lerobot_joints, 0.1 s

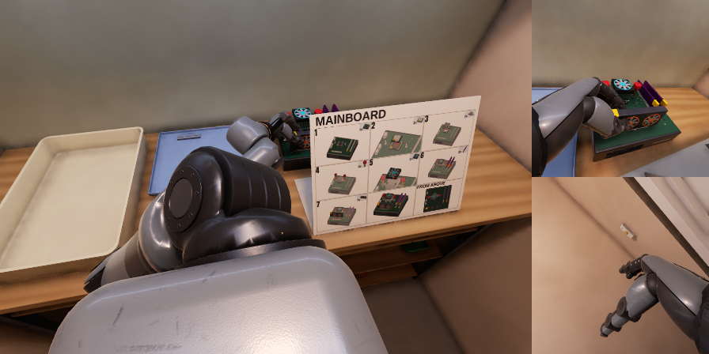R joints -3 30 35 138 -134 53 -94, 512 -297 403, 79 61 -4, 61 -79 8, 96, tips 17 -13 122, 29 106 123, 6 107 125, -18 107 121. L joints -46 8 40 135 23 -43 78, 267 609 113, 77 0 -63, -2 -100 -2, 14, tips 17 -32 124, 25 -63 125, 6 -62 125, -14 -43 56. Torso joints 646. Head 79 49. Camera 65 76 577, 13 64 -75, 98 -19 0
{"right_j1.pos": -3.2, "right_j2.pos": 30.4, "right_j3.pos": 35.3, "right_j4.pos": 137.7, "right_j5.pos": -134.2, "right_j6.pos": 53.0, "right_j7.pos": -93.5, "right_grip.pos": 100, "right_thumb_x.pos": 16.8, "right_thumb_y.pos": -12.7, "right_thumb_z.pos": 121.9, "right_index_x.pos": 29.1, "right_index_y.pos": 106.0, "right_index_z.pos": 123.5, "right_middle_x.pos": 5.6, "right_middle_y.pos": 107.0, "right_middle_z.pos": 124.6, "right_ring_x.pos": -18.0, "right_ring_y.pos": 106.8, "right_ring_z.pos": 121.1, "left_j1.pos": -45.7, "left_j2.pos": 7.9, "left_j3.pos": 40.3, "left_j4.pos": 134.7, "left_j5.pos": 22.8, "left_j6.pos": -43.0, "left_j7.pos": 78.4, "left_grip.pos": 15, "left_thumb_x.pos": 17.4, "left_thumb_y.pos": -32.0, "left_thumb_z.pos": 123.6, "left_index_x.pos": 24.9, "left_index_y.pos": -62.9, "left_index_z.pos": 124.7, "left_middle_x.pos": 5.6, "left_middle_y.pos": -62.5, "left_middle_z.pos": 124.9, "left_ring_x.pos": -13.6, "left_ring_y.pos": -43.0, "left_ring_z.pos": 56.1, "t1.pos": 645.5, "pan.pos": 78.9, "tilt.pos": 49.0}

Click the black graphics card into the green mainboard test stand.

{"right_j1.pos": -3.2, "right_j2.pos": 30.4, "right_j3.pos": 35.4, "right_j4.pos": 137.8, "right_j5.pos": -134.2, "right_j6.pos": 53.0, "right_j7.pos": -93.5, "right_grip.pos": 100, "right_thumb_x.pos": 16.8, "right_thumb_y.pos": -12.7, "right_thumb_z.pos": 121.9, "right_index_x.pos": 29.1, "right_index_y.pos": 105.9, "right_index_z.pos": 123.5, "right_middle_x.pos": 5.6, "right_middle_y.pos": 107.0, "right_middle_z.pos": 124.6, "right_ring_x.pos": -18.0, "right_ring_y.pos": 106.8, "right_ring_z.pos": 121.1, "left_j1.pos": -46.5, "left_j2.pos": 8.1, "left_j3.pos": 41.0, "left_j4.pos": 135.6, "left_j5.pos": 23.8, "left_j6.pos": -43.5, "left_j7.pos": 78.5, "left_grip.pos": 22, "left_thumb_x.pos": 17.4, "left_thumb_y.pos": -27.0, "left_thumb_z.pos": 123.6, "left_index_x.pos": 24.9, "left_index_y.pos": -67.9, "left_index_z.pos": 124.7, "left_middle_x.pos": 5.6, "left_middle_y.pos": -66.5, "left_middle_z.pos": 124.9, "left_ring_x.pos": -13.4, "left_ring_y.pos": -42.6, "left_ring_z.pos": 56.5, "t1.pos": 645.5, "pan.pos": 78.7, "tilt.pos": 49.0}
